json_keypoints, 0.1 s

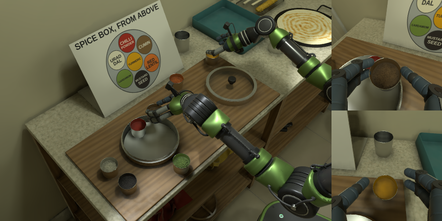R 673 -350 103, 76 -23 -61, -20 -97 12, 62, tips 0 -40 145, 12 39 146, -12 39 146. L 706 85 125, 80 10 -59, 3 -99 -13, 49, tips 0 33 146, 12 -31 146, -12 -36 147. Camera 304 726 990, 32 -57 -76, -87 -48 -1
{"right": {"points": [582.2, -321.9, 176.4, 681.1, -310.1, 97.9, 664.6, -389.9, 108.0], "thumb": [0.0, -40.2, 145.5], "index": [11.5, 39.0, 146.2], "middle": [-11.5, 39.0, 146.2]}, "left": {"points": [609.8, 73.1, 195.9, 706.9, 50.7, 120.7, 705.0, 119.4, 129.7], "thumb": [0.0, 33.1, 145.5], "index": [11.5, -30.7, 146.1], "middle": [-11.5, -35.9, 146.8]}}

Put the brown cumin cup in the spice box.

{"right": {"points": [581.8, -321.7, 176.6, 680.8, -309.6, 98.0, 664.1, -390.0, 108.2], "thumb": [0.0, -40.5, 144.8], "index": [11.5, 39.4, 146.2], "middle": [-11.5, 39.4, 146.2]}, "left": {"points": [608.9, 73.8, 188.1, 705.9, 58.9, 113.9, 704.4, 112.7, 120.9], "thumb": [0.0, 28.1, 144.5], "index": [11.5, -28.7, 146.1], "middle": [-11.5, -27.9, 145.8]}}
